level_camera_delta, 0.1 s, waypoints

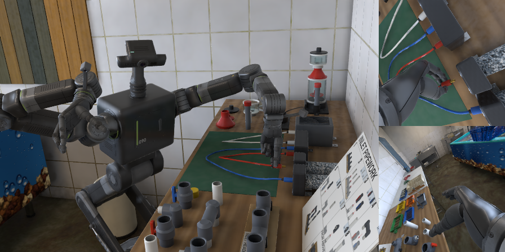R -312 364 947, 54 49 -69, -81 7 -58, 96, tips 15 -12 123, 21 106 124, 4 106 125, -13 107 122, -28 104 102. L 268 625 1223, -13 83 -54, -13 -56 -82, 9, tips 15 -33 124, 24 -57 126, 5 -56 126, -10 -43 56, -22 -42 51. Base. Camera 669, -2 35 94, 100 7 0

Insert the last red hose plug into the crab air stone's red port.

R499500500500500500500t500500500 L509501497500500500491t503480493i498511496m500510496r500500500l500500500 B500499500
